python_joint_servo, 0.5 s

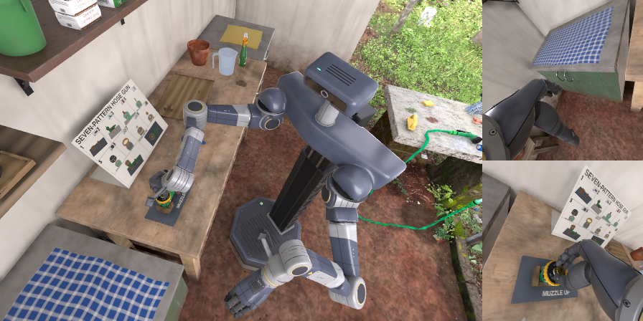R joints 18 92 -89 70 59 -110 115, 584 -174 139, 0 0 -100, 34 -94 0, 14, tips 16 31 125, 24 59 126, 6 61 125, -10 43 56, -22 42 51. L joints 58 65 -55 110 51 -98 28, 491 277 173, 0 0 -100, -100 0 0, 96, tips 15 12 123, 21 -106 124, 4 -106 125, -13 -107 122, -28 -104 102. Torso joints 584. Base. Camera 631 313 982, -39 -45 -80, -84 53 11
right.servo_j([0.322, 1.614, -1.546, 1.227, 1.027, -1.922, 2.012])
right.gripper.move(0.014)
right.move_thumb(0.016, 0.031, 0.125)
right.move_index(0.024, 0.059, 0.126)
right.move_middle(0.006, 0.061, 0.125)
right.move_ring(-0.010, 0.043, 0.056)
right.move_little(-0.022, 0.042, 0.051)
left.servo_j([1.017, 1.126, -0.951, 1.927, 0.898, -1.718, 0.496])
left.gripper.move(0.096)
left.move_thumb(0.015, 0.012, 0.123)
left.move_index(0.021, -0.106, 0.124)
left.move_middle(0.004, -0.106, 0.125)
left.move_ring(-0.013, -0.107, 0.122)
left.move_little(-0.028, -0.104, 0.102)
torso.move(0.584)
base.move(0.000, 0.000, 0.000)

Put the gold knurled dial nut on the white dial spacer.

right.servo_j([0.318, 1.613, -1.548, 1.222, 1.029, -1.927, 2.016])
right.gripper.move(0.035)
right.move_thumb(0.016, 0.021, 0.124)
right.move_index(0.024, 0.072, 0.125)
right.move_middle(0.006, 0.071, 0.125)
right.move_ring(-0.010, 0.041, 0.059)
right.move_little(-0.022, 0.041, 0.053)
left.servo_j([1.018, 1.125, -0.953, 1.928, 0.897, -1.717, 0.495])
